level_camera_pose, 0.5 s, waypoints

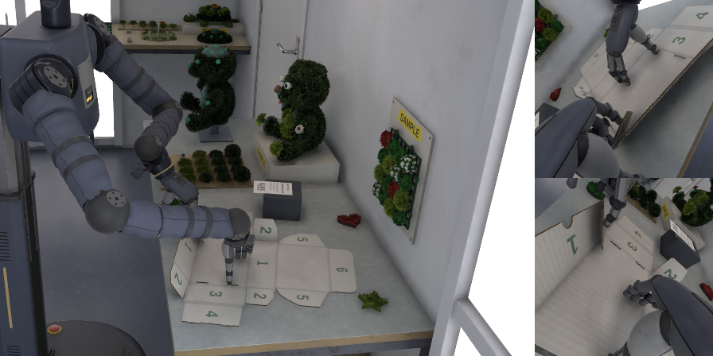R -18 1023 1520, 3 100 2, 6 -2 100, 94, tips 15 -7 124, 21 101 125, 4 101 125, -12 102 122, -28 100 104. L -163 978 1656, 0 100 1, -96 0 29, 50, tips 15 -3 124, 15 -92 125, 6 -43 74, -10 -40 66, -22 -39 60. Base. Camera 1038, 3 45 89, 100 -7 0
R495756630503600502506498600094t500500500i500500500m500500500r500500500l500500500 L459745664500600501404500529050t500500500i500500500m500500500r500500500l500500500 B500500500

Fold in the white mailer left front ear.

R494760629500600499503501600079t496504501m504493502r500501500l500501500 L472741675500600500408500539050t501500500i501500500l501500500
